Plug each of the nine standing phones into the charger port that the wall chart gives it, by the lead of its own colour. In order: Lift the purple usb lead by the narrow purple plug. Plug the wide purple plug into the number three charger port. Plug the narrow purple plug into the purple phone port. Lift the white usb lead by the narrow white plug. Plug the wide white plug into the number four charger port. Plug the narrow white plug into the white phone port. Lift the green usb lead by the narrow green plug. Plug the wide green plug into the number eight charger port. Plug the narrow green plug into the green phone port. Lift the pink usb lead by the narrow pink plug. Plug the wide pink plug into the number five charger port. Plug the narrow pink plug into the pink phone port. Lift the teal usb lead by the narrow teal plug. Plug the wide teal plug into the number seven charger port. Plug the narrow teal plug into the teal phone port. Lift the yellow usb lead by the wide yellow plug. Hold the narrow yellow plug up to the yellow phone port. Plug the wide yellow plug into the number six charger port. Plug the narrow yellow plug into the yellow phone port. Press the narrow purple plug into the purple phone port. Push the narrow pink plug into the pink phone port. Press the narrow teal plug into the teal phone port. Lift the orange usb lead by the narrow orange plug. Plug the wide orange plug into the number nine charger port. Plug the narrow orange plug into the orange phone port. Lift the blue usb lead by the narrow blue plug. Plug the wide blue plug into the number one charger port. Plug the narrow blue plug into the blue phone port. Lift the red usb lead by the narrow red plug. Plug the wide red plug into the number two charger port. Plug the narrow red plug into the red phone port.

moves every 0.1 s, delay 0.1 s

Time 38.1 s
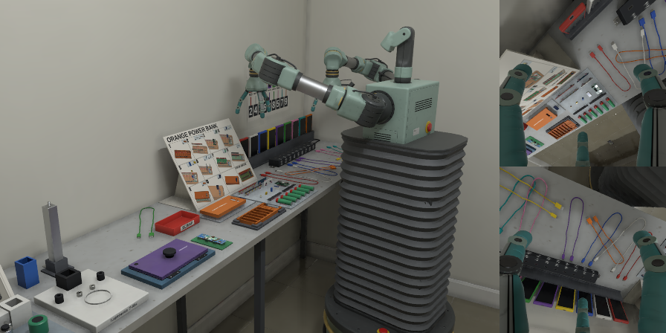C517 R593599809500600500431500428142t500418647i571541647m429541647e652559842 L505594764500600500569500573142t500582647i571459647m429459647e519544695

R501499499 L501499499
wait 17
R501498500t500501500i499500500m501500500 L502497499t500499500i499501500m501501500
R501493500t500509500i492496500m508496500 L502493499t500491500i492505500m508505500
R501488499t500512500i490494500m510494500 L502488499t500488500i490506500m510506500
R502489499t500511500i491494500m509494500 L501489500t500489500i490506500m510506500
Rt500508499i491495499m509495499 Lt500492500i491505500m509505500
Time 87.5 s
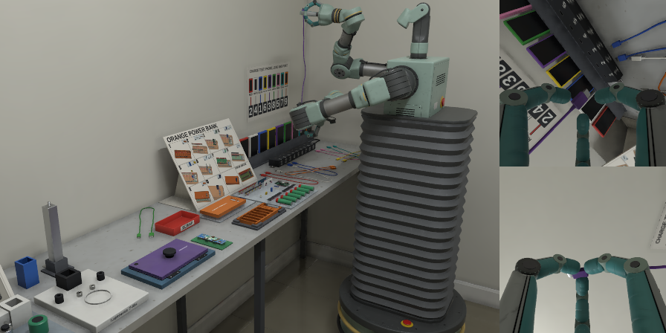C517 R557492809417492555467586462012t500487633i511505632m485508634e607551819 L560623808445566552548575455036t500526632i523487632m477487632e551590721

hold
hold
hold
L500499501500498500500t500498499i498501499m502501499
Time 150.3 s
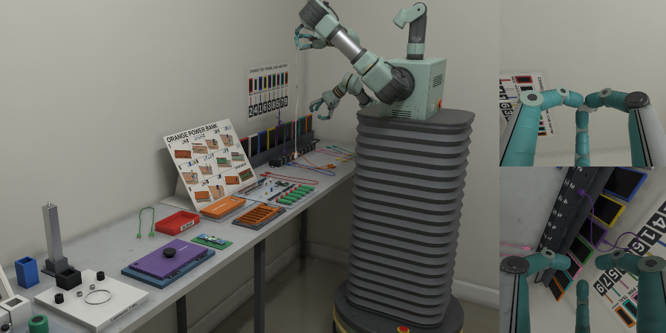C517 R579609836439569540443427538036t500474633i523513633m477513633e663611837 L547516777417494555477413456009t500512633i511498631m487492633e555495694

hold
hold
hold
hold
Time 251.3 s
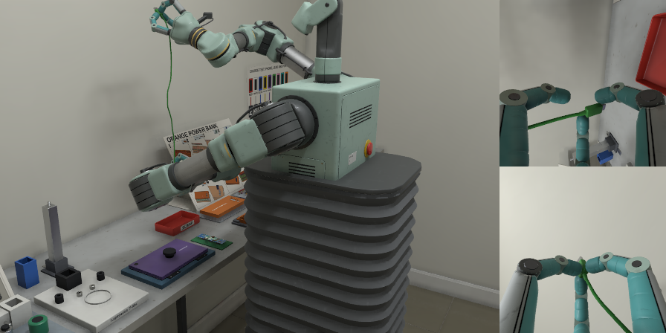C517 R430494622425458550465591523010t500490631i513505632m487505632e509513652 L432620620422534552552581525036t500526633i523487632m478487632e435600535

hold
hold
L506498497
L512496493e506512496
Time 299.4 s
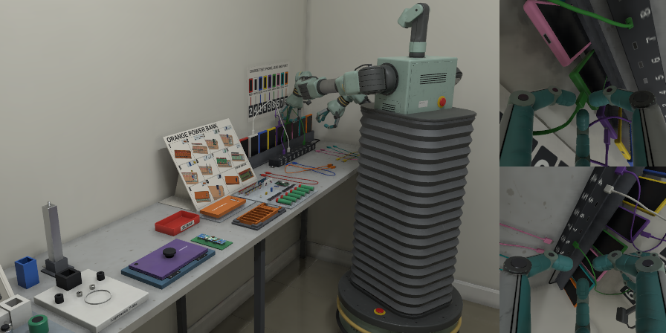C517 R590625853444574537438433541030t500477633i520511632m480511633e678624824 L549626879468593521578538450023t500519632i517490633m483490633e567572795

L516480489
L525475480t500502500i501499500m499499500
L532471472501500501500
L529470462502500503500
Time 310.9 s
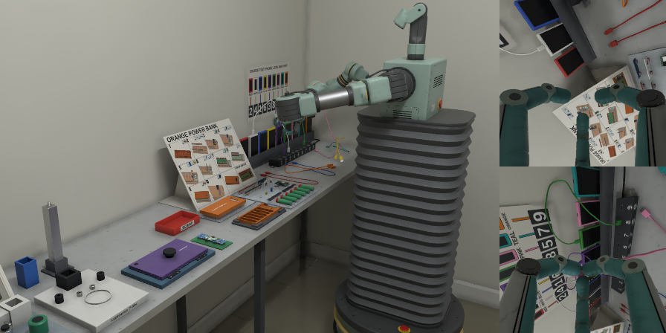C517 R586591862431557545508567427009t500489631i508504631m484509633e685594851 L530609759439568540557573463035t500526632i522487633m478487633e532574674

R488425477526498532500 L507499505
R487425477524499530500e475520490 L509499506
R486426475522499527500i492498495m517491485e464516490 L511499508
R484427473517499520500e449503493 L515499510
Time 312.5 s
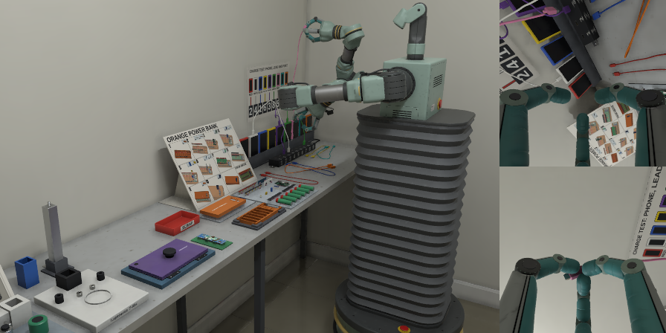C517 R558507816416494554469587461003t500487634i508503631m494504625e609564822 L555609779438568540557573463035t500526632i522487633m478487633e539568712

R479462450t500511492i490496493m504497501 L525498519
R482469457501500501500 L522499516
R487476467 L517498512
R493486480t500512491i489495492m505497500 L511498507
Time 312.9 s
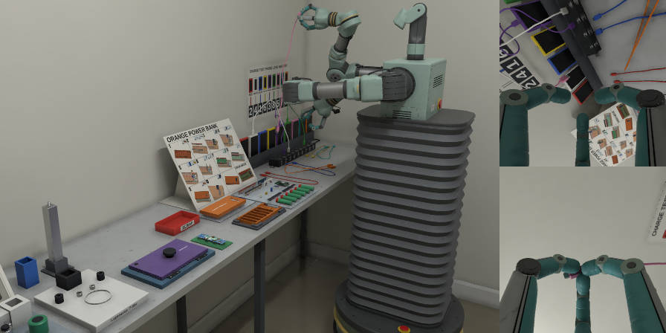C517 R550495800416494554468587461003t500487635i508503631m494504625e600553808 L563609785438568540557573463035t500526632i522487633m478487633e543565722

Ri488495492
R500497497m505496500
R501498499t500513490i487494491m506496499
hold
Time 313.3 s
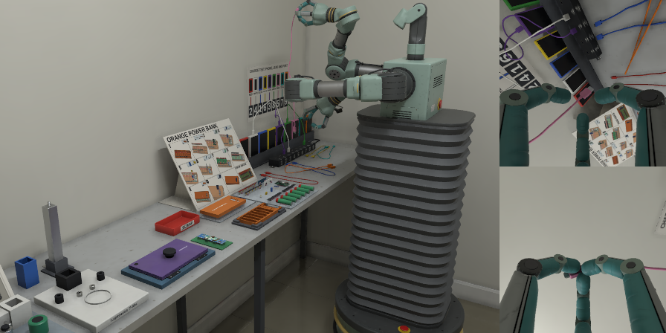C517 R549492797416493554468587461003t500487636i508503632m494504626e599551807 L564609787438568540557573463035t500526632i522487633m478487633e544564724

Ri486494490
Rt500514489m507495498
R503499499i485494489
R504499499
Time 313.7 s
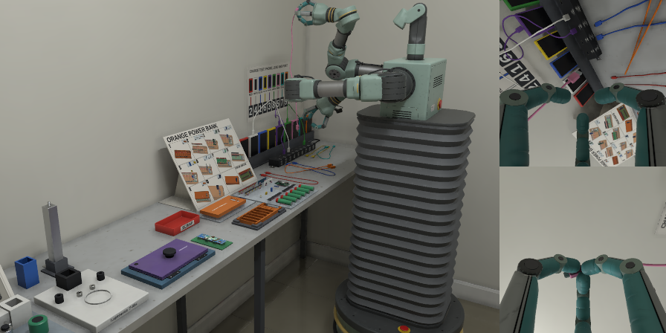C517 R549492797416493554468587462002t500487636i508502633m495504627e599551807 L564609787439568540557573463035t500526632i522487633m478487633e544564723

hold
hold
hold
hold
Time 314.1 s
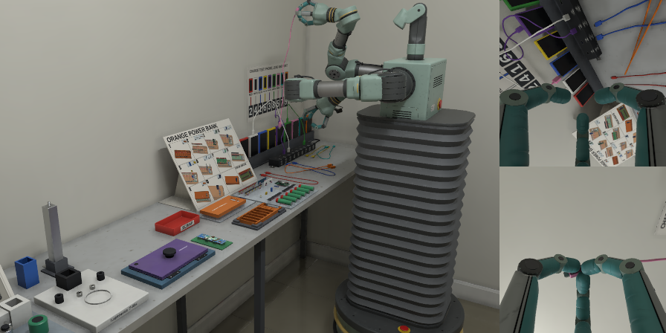C517 R549492797416493554468587462002t500487636i508502633m495504627e599551807 L564609787439568540557573463035t500526632i522487633m478487633e544564723

hold
hold
hold
hold
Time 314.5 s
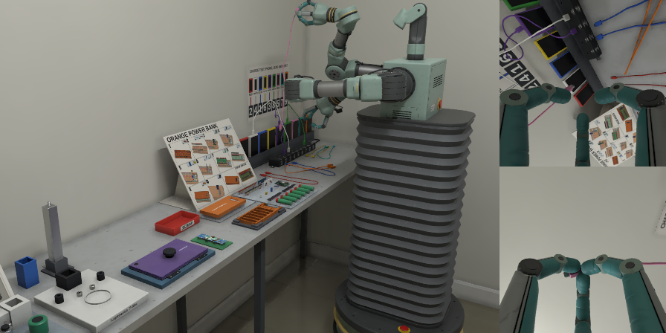C517 R549492797416493554468587462002t500487636i508502633m495504627e599551806 L564609787439568540557573463035t500526632i522487633m478487633e544564723

hold
hold
hold
hold
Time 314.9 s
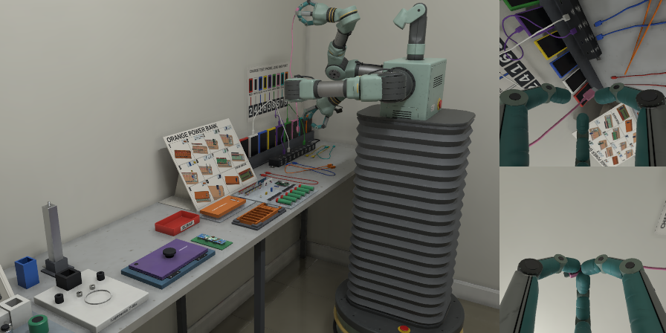C517 R549492797416493554468587462002t500487636i508502633m495504627e599551806 L564609787439568540557573463035t500526632i522487633m478487633e544564723

hold
hold
hold
hold
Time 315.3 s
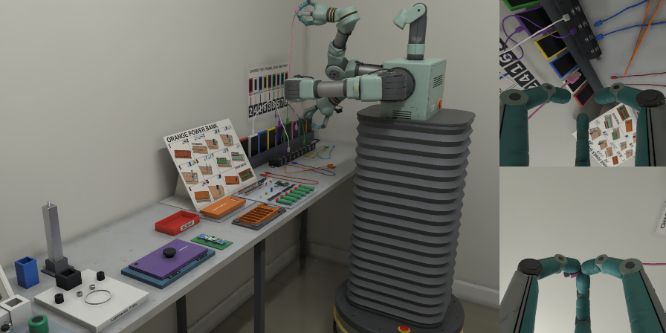C517 R549492797416493554468587462002t500487636i508502633m495504627e599551806 L564609787439568540557573463035t500526632i522487633m478487633e544564723

hold
hold
hold
hold
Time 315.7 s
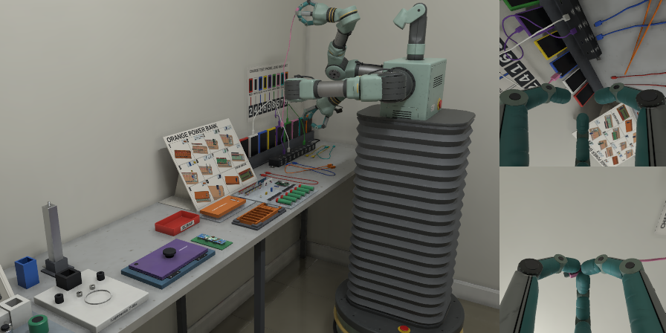C517 R549492797416493554468587462002t500487636i508502633m495504627e599551806 L564609787439568540557573463035t500526632i522487633m478487633e544564723

hold
hold
hold
hold
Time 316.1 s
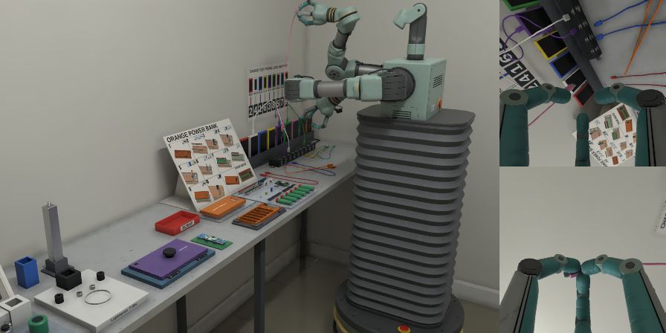C517 R549492797416493554468587462002t500487636i508502633m495504627e599551806 L564609787439568540557573463035t500526632i522487633m478487633e544564723

hold
hold
hold
hold
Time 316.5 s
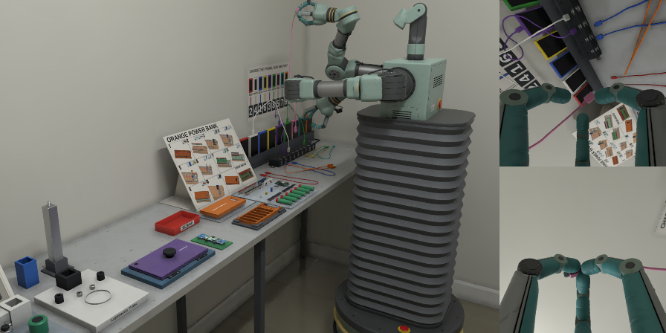C517 R549492797416493554468587462002t500487636i508502633m495504627e599551806 L564609787439568540557573463035t500526632i522487633m478487633e544564723

hold
hold
hold
hold
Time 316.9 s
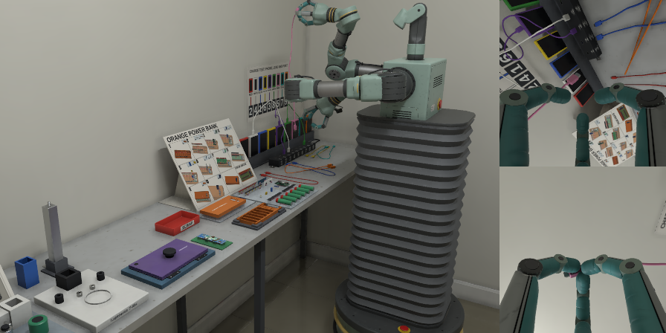C517 R549492797416493554468587462002t500487636i508502633m495504627e599551806 L564609787439568540557573463035t500526632i522487633m478487633e544564723

hold
hold
hold
hold
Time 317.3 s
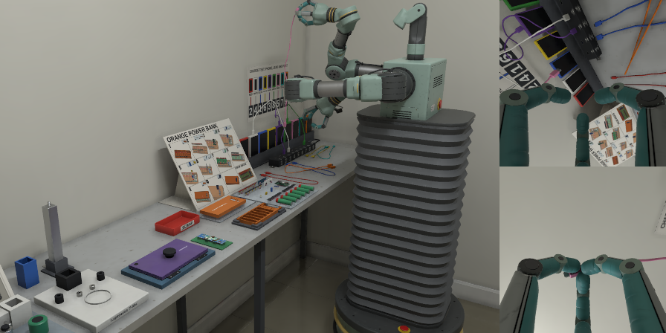C517 R549492797416493554468587462002t500487636i508502633m495504627e599551806 L564609787439568540557573463035t500526632i522487633m478487633e544564723

hold
hold
hold
hold
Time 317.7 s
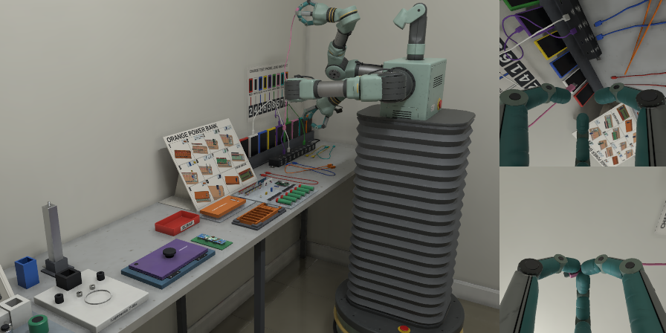C517 R549492797416493554468587462002t500487636i508502633m495504627e599551806 L564609787439568540557573463035t500526632i522487633m478487633e544564723

hold
hold
hold
hold
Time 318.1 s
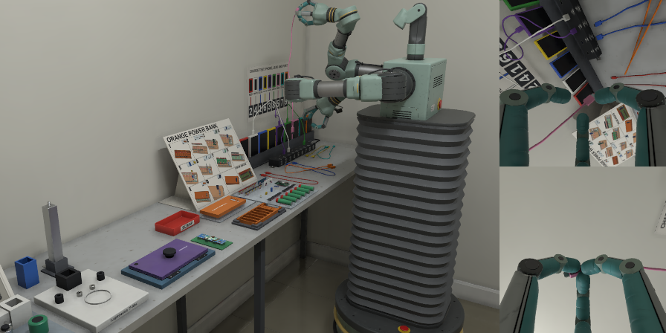C517 R549492797416493554468587462002t500487636i508502633m495504627e599551806 L564609787439568540557573463035t500526632i522487633m478487633e544564723

hold
hold
hold
hold
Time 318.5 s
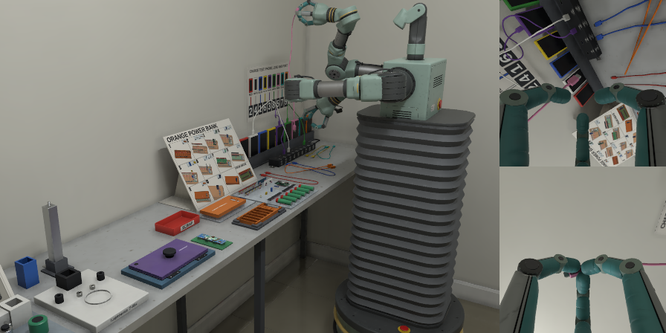C517 R549492797416493554468587462002t500487636i508502633m495504627e599551806 L564609787439568540557573463035t500526632i522487633m478487633e544564723

hold
hold
hold
hold
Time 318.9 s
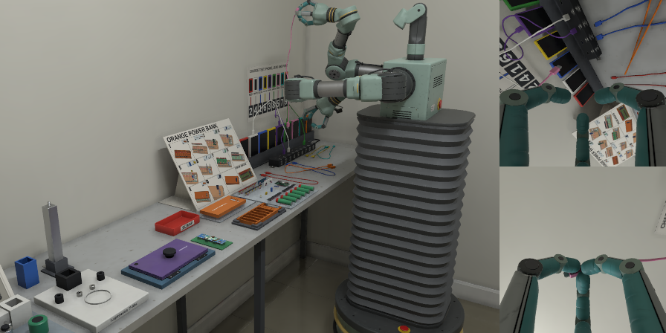C517 R549492797416493554468587462002t500487636i508502633m495504627e599551806 L564609787439568540557573463035t500526632i522487633m478487633e544564723

hold
hold
hold
hold
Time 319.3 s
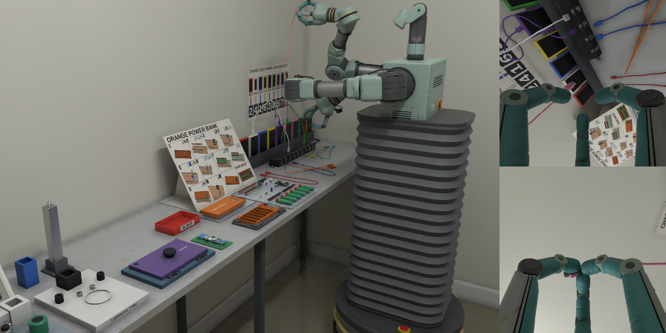C517 R549492797416493554468587462002t500487636i508502633m495504627e599551806 L564609787439568540557573463035t500526632i522487633m478487633e544564723

hold
hold
hold
hold
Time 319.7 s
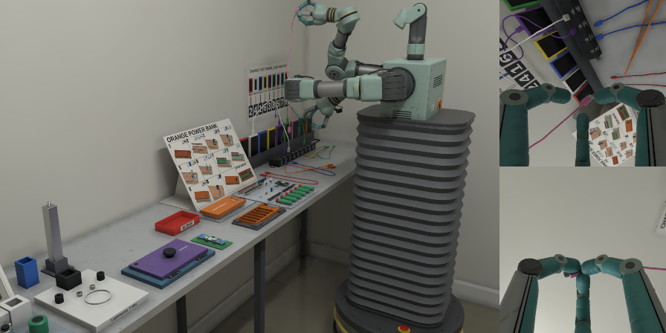C517 R549492797416493554468587462002t500487636i508502633m495504627e599551806 L564609787439568540557573463035t500526632i522487633m478487633e544564723

hold
hold
hold
hold
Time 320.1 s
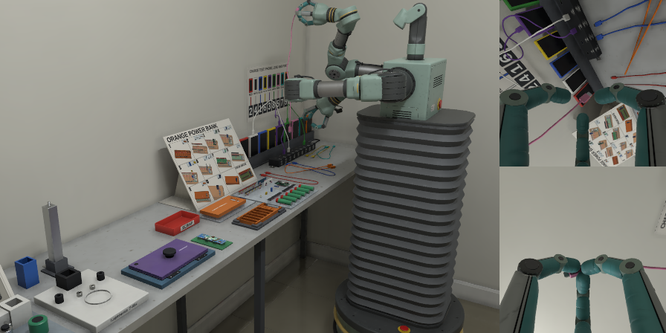C517 R549492797416493554468587462002t500487636i508502633m495504627e599551806 L564609787439568540557573463035t500526632i522487633m478487633e544564723

hold
hold
hold
hold
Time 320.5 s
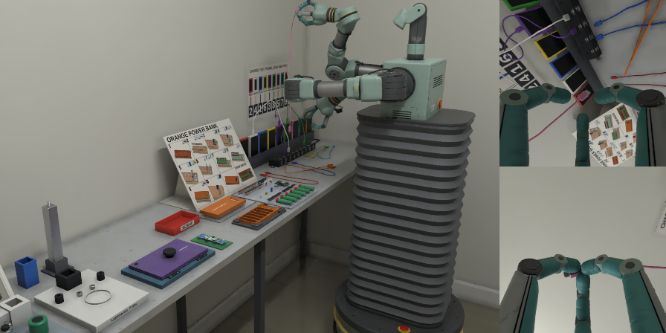C517 R549492797416493554468587462002t500487636i508502633m495504627e599551806 L564609787439568540557573463035t500526632i522487633m478487633e544564723

hold
hold
hold
hold
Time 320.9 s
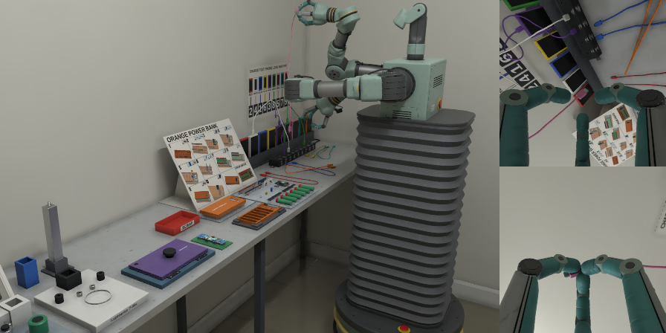C517 R549492797416493554468587462002t500487636i508502633m495504627e599551806 L564609787439568540557573463035t500526632i522487633m478487633e544564723

hold
hold
hold
hold
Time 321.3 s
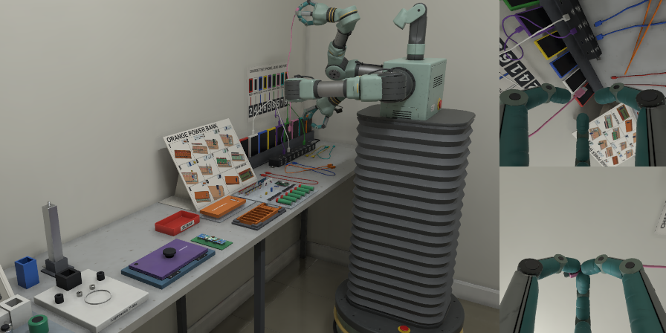C517 R549492797416493554468587462002t500487636i508502633m495504627e599551806 L564609787439568540557573463035t500526632i522487633m478487633e544564723

hold
hold
hold
hold
